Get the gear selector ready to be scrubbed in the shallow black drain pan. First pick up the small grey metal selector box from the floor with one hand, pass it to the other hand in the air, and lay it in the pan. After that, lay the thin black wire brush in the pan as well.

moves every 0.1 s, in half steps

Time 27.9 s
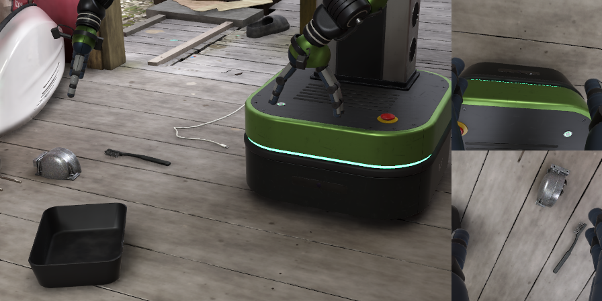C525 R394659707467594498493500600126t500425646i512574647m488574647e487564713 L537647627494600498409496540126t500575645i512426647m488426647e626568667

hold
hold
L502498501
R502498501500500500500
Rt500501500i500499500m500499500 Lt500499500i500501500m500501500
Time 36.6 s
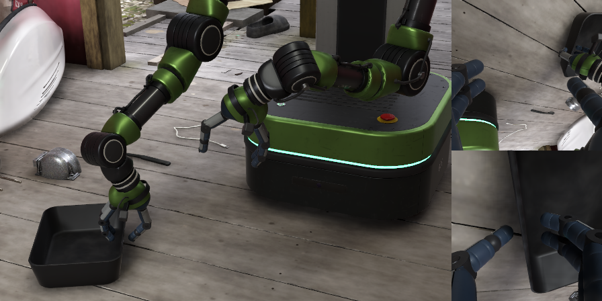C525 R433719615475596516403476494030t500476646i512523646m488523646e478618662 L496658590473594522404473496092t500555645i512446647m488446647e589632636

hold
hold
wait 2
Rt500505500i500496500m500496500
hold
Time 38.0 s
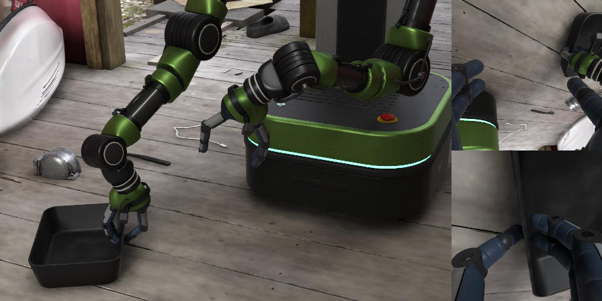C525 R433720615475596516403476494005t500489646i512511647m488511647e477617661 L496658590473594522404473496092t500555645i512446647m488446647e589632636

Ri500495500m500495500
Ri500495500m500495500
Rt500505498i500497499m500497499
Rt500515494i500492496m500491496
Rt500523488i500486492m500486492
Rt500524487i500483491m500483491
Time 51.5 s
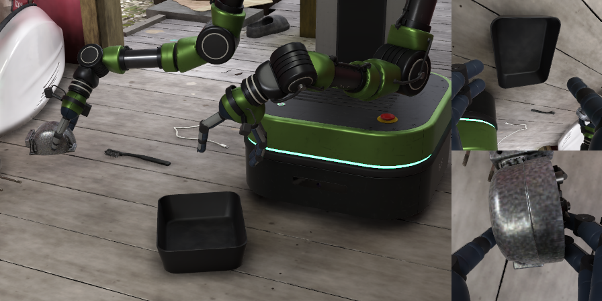C525 R380700709455589505507498600049t500464645i512540646m488521645e491636712 L495660595473594522404473496092t500555645i512446647m488446647e590633638

R570462398503454507500 L497506519
R576474397503454507500 L497506519
R580482397503452507500 L496508521
R584488399503452507500 L496506521
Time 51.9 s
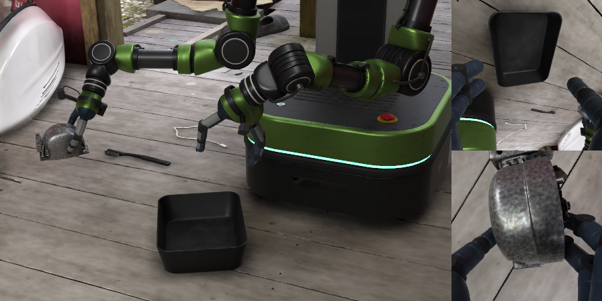C525 R393695691452587494480495598049t500464645i512540646m488521645e502638708 L494661598473594522404473496092t500555645i512446647m488446647e591634640

R585492400503450507500 L495508523
R588494404503450507500 L496506521
R592494409503450507500 L494506520
R595492411503450507500 L495506518
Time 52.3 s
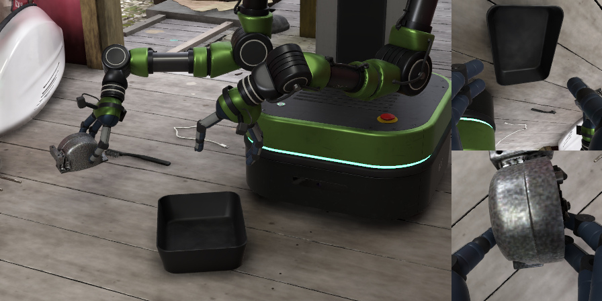C525 R406694676452586484455492589049t500464645i512540646m488521645e512639708 L493662601473594522404473496092t500555645i512446647m488446647e592634642

R599490416503450507500 L497506519
R602490418503448507500 L497506519
R605490422502448508500 L496506517
R607490426502448508500 L496504517
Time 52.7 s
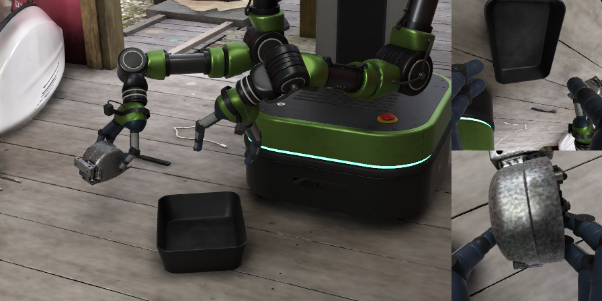C525 R425693659456585470428487568049t500464645i512540646m488521645e521639709 L492664605473594522404473496092t500555645i512446647m488446647e592635643

R609490430502450508500 L497504515
R610488436503450507500 L497504515
R612488437503450507500 L496504514
R613486439502452508500 L496504514
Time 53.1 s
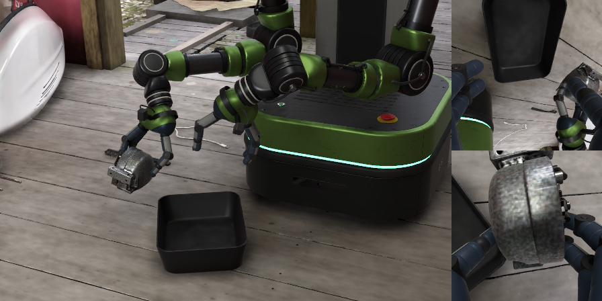C525 R442692648461584461414482547049t500464645i512540646m488521645e528638714 L492664607473594522404473497092t500555645i512446647m488446647e593635644

R616486442502452508500 L497504512
R617486444502454508500 L500502512
R617484444503456507500 L500502512
R610486447501460506500 L498502511
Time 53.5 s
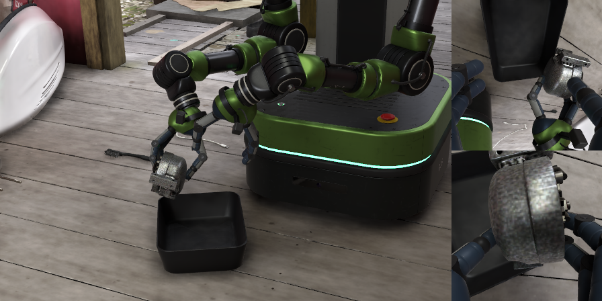C525 R465689636471583452404476517049t500464645i512539646m488521645e531637720 L491665610473594522404473496092t500555645i512446647m488446647e593636645

R600486452500466504500 L498502511
R585488460500472504500 L497502508
R567490467501478503500 L498502506
R546492477499486502500 L500500504
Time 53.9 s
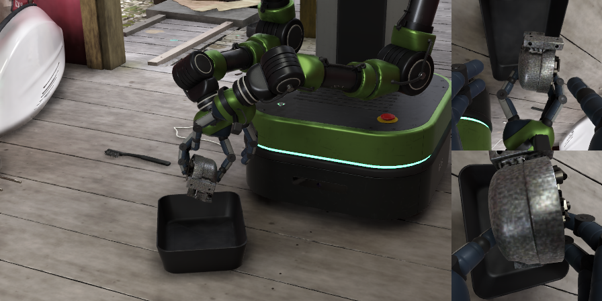C525 R481688628477583449404473499049t500464645i512539646m488521645e529637725 L491666611473594522404473496092t500555645i512446647m488446647e594636646

R525494487
hold
hold
hold
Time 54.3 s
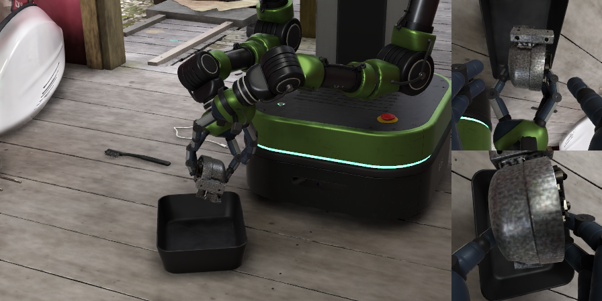C525 R484687627479582448404473497049t500464645i512539646m488521645e528637726 L491666611473594522404473496092t500555645i512446647m488446647e594636646

hold
L496520500506496506500
L492542497510492511500
L487562501511492512500
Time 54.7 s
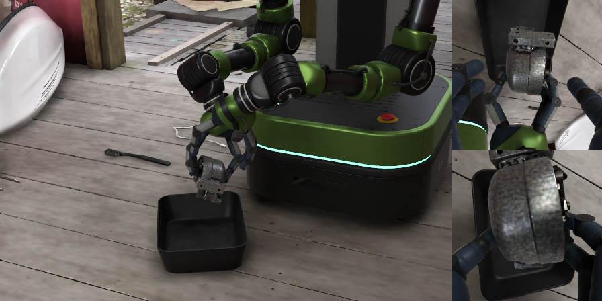C525 R484687627479582447404473497049t500464645i512539646m488521645e528637726 L490670611469592524405470493092t500555645i512446647m488446647e595636646

L482568505510492511500
L481564511
L481556514
L485544512
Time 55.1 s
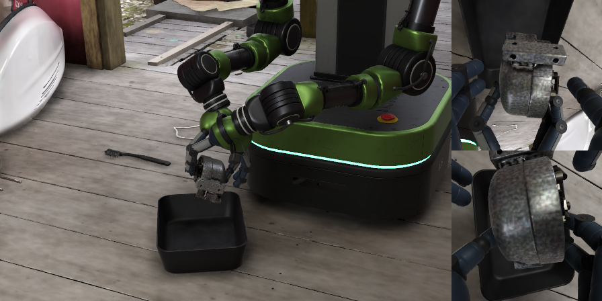C525 R484687626479582447404473497049t500464645i512539646m488521645e528637726 L487680613465590527406467489092t500555645i512446647m488446647e595636647

L486534510499500502500
L491520506
Ri500473494m500492499
hold
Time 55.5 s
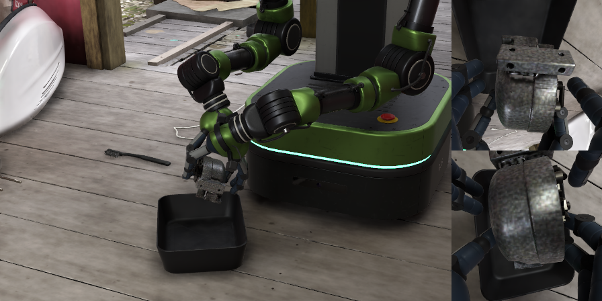C525 R484687626479582447404473497049t500464645i512539646m488521645e528637726 L485685614465590526406466490092t500555645i512446647m488446647e594636647

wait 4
L500498500
hold
hold
Lt500494500i500505500m500505500
L500498500
Lt500494500i500505500m500505500
Lt500494500i500505500m500505500
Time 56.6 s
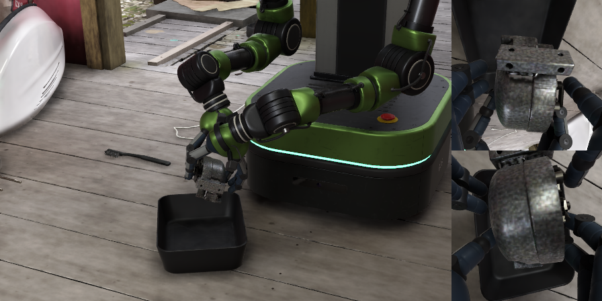C525 R484687626479582447404473497049t500464645i512539646m488521645e528637726 L485685614464590526407466490081t500549645i512451647m488451647e594636647

Lt500494500i500505500m500505500
Lt500494500i500505500m500505500
Lt500495500i500505500m500505500
Lt500495500i500505500m500505500
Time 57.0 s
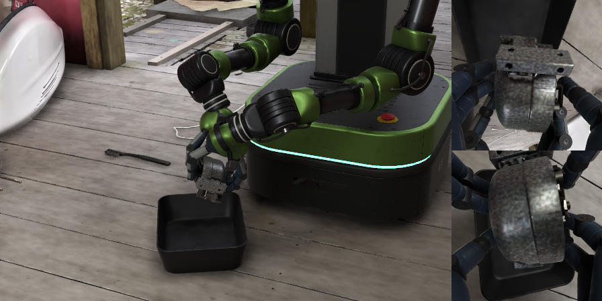C525 R484687626479582447404473497049t500464645i512539646m488521645e528637726 L485685614464590526407466490069t500543645i512456647m488456647e594636647

Lt500500501i500505500m500505500
Lt500501500i500505500m500501500
Li500505500
Li500505500
Li500505500
Lt500494500i500503500m500504500
Lt500484498i500510499m500512499
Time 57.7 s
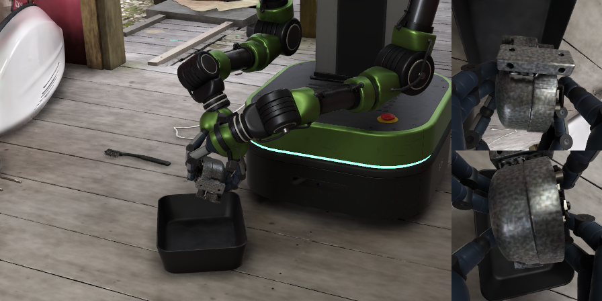C525 R484687626479582447404473497049t500464645i512540646m488521645e528637726 L485685614465590526406466490066t500543645i512463647m488458647e594636647

Lt500475495i500517497m500519498
Lt500475494i500520496m500520497
Lt500475494i500524495m500523496
Lm500524496
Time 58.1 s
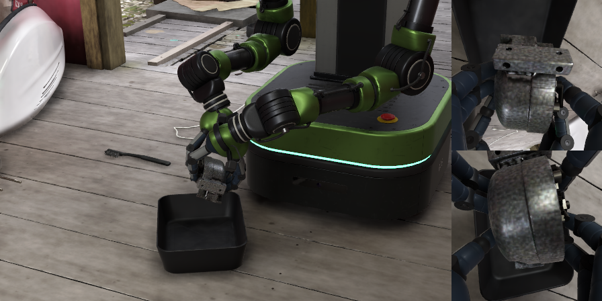C525 R484687626479582447404472496049t500464645i512539646m488521646e528637726 L485685614465590527406467490058t500536644i512463647m488459647e594636647

hold
Rt500524494m500490497 Lt500478495
hold
R500500500t500512498i500486498m500495499
Rt500501500i500500501m500500501
Rt500499500i500501500m500502500
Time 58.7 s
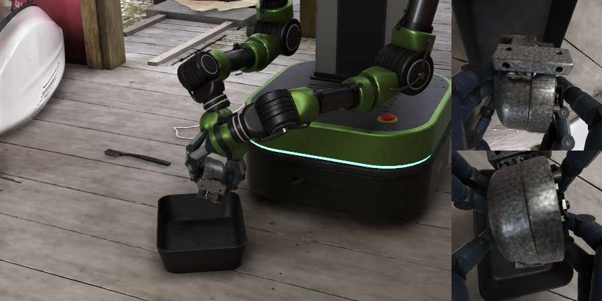C525 R484687626479582447404472496052t500463645i512541647m488523646e528637725 L485685614466590526406467491058t500536644i512463647m488459647e594636647

Rt500498500i500503500m500503500
Rt500497500i500503500m500503500
Rt500492500i500507500m500512500
Rt500484501i500515500m500528500
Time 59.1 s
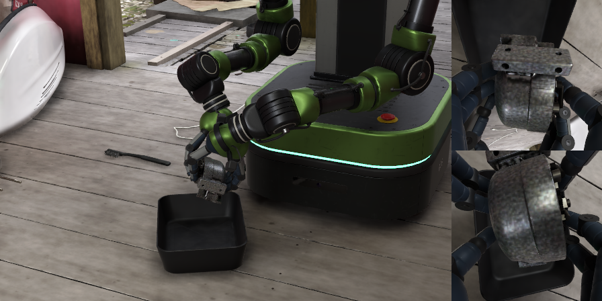C525 R484688626479582447404473496064t500457645i512546647m488531647e528637725 L485685614465590526406466490058t500536644i512463647m488460647e594636647

Rt500488500i500513499m500533498
Rt500493500i500506499m500523498
Ri500498500m500506500
R503486507m500497501
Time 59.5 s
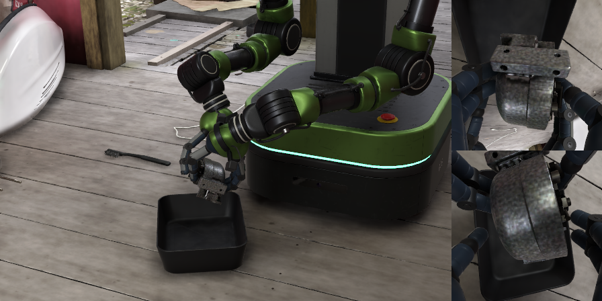C525 R484687626479582447404473497091t500447645i512554646m488556646e528637726 L485685614465590526406466490057t500536644i512464647m488462647e594636647

R509466520501498503500m500495501
R509440530501500503500 L497496512502502497500
R506418532501504503500 L491496532502504489500
R480412528499514502500 L483508553503506481500
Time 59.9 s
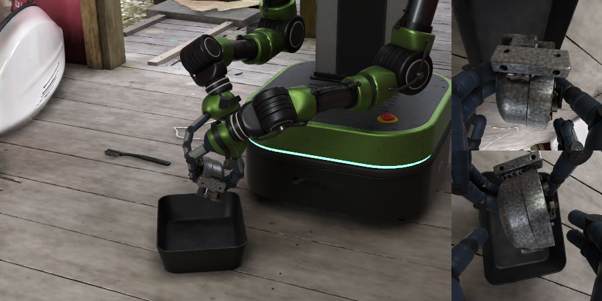C525 R485677631477582448404472498088t500447645i512552647m488552646e531636729 L484685617468591527405470491057t500536644i512464647m488462647e593636647

R443426525499524502500 L477528569505506470500
R410448530497532501500 L478556564507506464500
R394470536499536502500 L483582549508506462500
R390484548499540502500 L490596527506506468500
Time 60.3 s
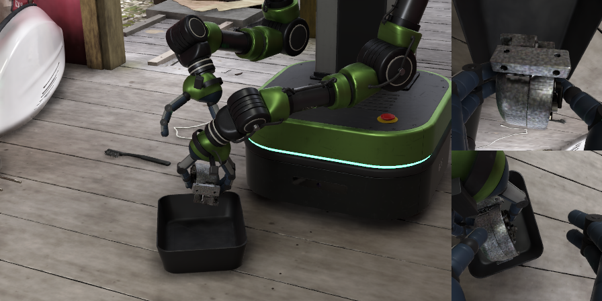C525 R469668637467581452405472516088t500447645i512552647m488552646e533636724 L481696628489594532401491494057t500536644i512464647m488462647e584633646

R394492561502542501500 L497600512504504479500
R404496571502544501500 L500594504
R414498578502542501500 L502584501
R427498577502538501500 L500570500500500500500
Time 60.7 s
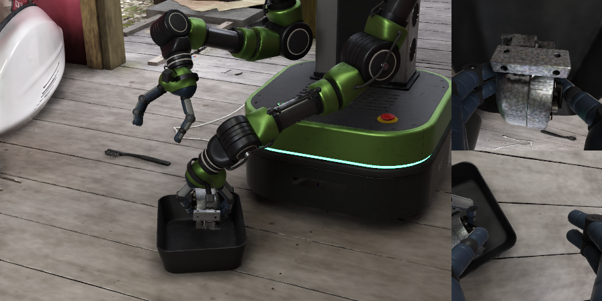C525 R454668648458582460411472536088t500447645i512552647m488552646e534637719 L481712629496594533400498495056t500536644i512464647m488462647e574628643

R438498570502532501500 L500558500
R450498558502526501500 L498544499
R461500546502520501500 L500532500
R472500532 L501522498t500478496i500524494m500520496
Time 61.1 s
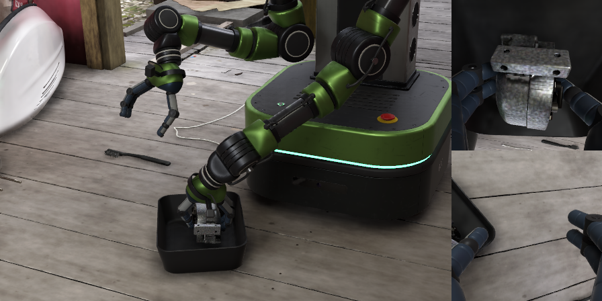C525 R444668659452582469419472551088t500447645i512552647m488552646e535637715 L480721629496594533400498495056t500536644i512464647m488462647e568624640

R486498517500506500500 L501516498
L500512500
hold
R500500500 L503508502
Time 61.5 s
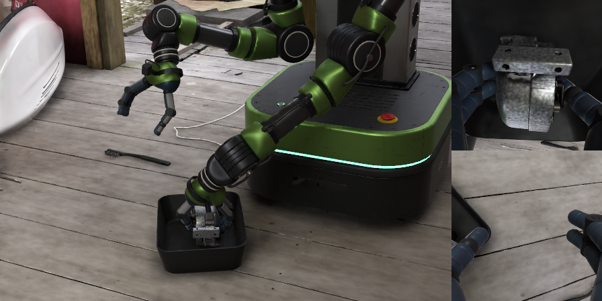C525 R443667661452582470420472553088t500447645i512552647m488552646e535637714 L480722628497594533400499495057t500537645i512464646m488462646e565622639

hold
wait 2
Rt500509500i500492500m500491500 Lt500488498i500512498m500510499
Rt500513500i500489500m500488500 Lt500501500i500501500m500501500
Rt500512500i500489500m500488500 Lt500502500i500499500m500499500
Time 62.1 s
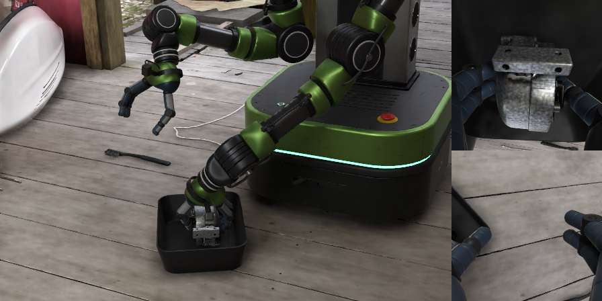C525 R443668661451582470420472553080t500451645i512549647m488548646e535637714 L480722628497594533400499495058t500538645i512464646m488462646e565622638

Rt500512500i500489500m500488500 Lt500502500i500497500m500498500
Rt500505500i500488500m500489500 Lt500502500i500496500m500496500
Rt500505500i500495500m500495500 Lt500506500i500491500m500492500
Rt500504500i500495500m500495500 Lt500510501i500489500m500490501
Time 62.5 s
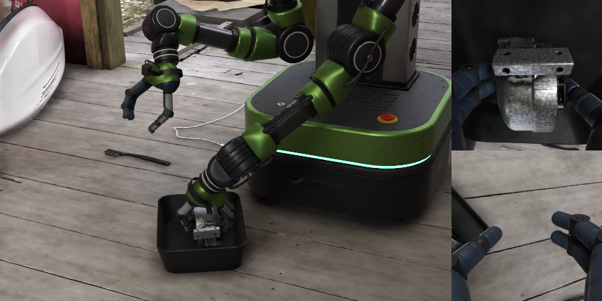C525 R443668661451582470420472553053t500464645i512534647m488534647e535637714 L481724629497594533400498495067t500543645i512459646m488457646e565622639

Rm500498500 Lm500494501
Rt500511498i500491498m500492499 Lt500504500i500496500
Rt500504499i500496499m500497499
R495502508504498505500t500499500i500499500m500500501 L498488499
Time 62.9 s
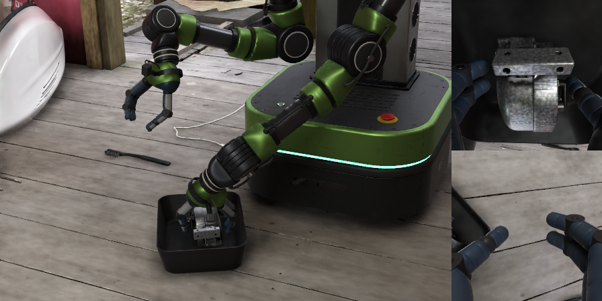C525 R443668661452582470420472553039t500472644i512529646m488529646e535637714 L481724629496594533400498495082t500550645i512451647m488451647e566622639

R484510521510494511500m500502501 L497472498501500498500
R468520539517488518500t500497501i500502501 L497452498
R456530557523482524500 L497432498
R445536574530474527500i500501500 L501414498501496498500
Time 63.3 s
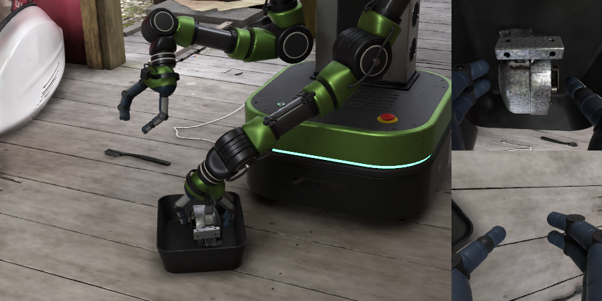C525 R438671667446580473420461545046t500468645i512531647m488530647e535637713 L480717628497594533400499495082t500550645i512451647m488451647e570625641

R442542586537468528500 L505394496501494498500
R439544594540464526500 L517392480500488500500
R442546601544460521500 L536400459500484500500
R447546604545458515500 L557424437500480500500
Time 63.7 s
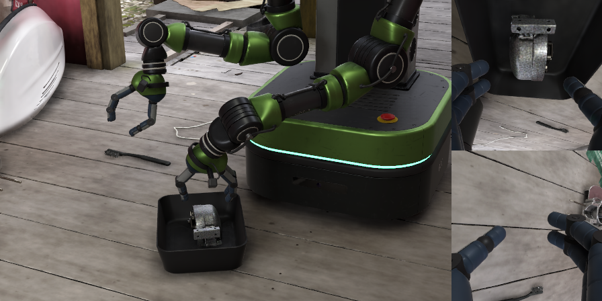C525 R429678680439576478421443521046t500468645i512531647m488530647e532638710 L481701626495594533400499490082t500550645i512451647m488451647e580631644

R453546606547456509500 L571446420501476498500
R458544606547454501500 L579466411501474498500
R464542608547452494500 L582478405501474498500
R468542608544452488500 L585486405500474500500
